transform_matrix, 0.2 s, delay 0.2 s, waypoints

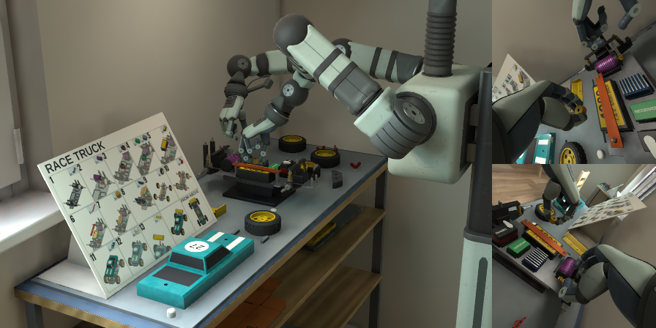R 583 -14 144, -21 -7 -98, 4 100 -8, 15, tips 14 20 91, 14 59 91, 5 37 62, -8 34 55. L 480 86 137, 1 0 -100, -89 -46 -1, 12, tips 13 -26 104, 20 -50 105, 5 -51 105, -9 -36 47. Base. Camera -366 1640 772, 46 -82 -35, -87 -49 -1
right matrix: -0.977 0.038 -0.209 0.583 0.053 0.996 -0.071 -0.014 0.205 -0.081 -0.975 0.144; gripper: 0.015; thumb: 0.014 0.020 0.091; index: 0.014 0.059 0.091; middle: 0.005 0.037 0.062; ring: -0.008 0.034 0.055
left matrix: 0.462 -0.887 0.006 0.480 -0.887 -0.462 0.001 0.086 0.002 -0.006 -1.000 0.137; gripper: 0.012; thumb: 0.013 -0.026 0.104; index: 0.020 -0.050 0.105; middle: 0.005 -0.051 0.105; ring: -0.009 -0.036 0.047
base: 0.000 0.000 0.000

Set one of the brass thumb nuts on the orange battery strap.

right matrix: -0.978 0.037 -0.206 0.583 0.052 0.996 -0.071 -0.013 0.203 -0.080 -0.976 0.143; gripper: 0.016; thumb: 0.014 0.019 0.091; ring: -0.008 0.033 0.055
left matrix: 0.684 -0.729 0.003 0.450 -0.729 -0.684 0.003 0.058 0.000 -0.004 -1.000 0.147; gripper: 0.000; thumb: 0.014 -0.035 0.101; index: 0.019 -0.046 0.104; middle: 0.005 -0.047 0.103
base: -0.001 0.000 0.001
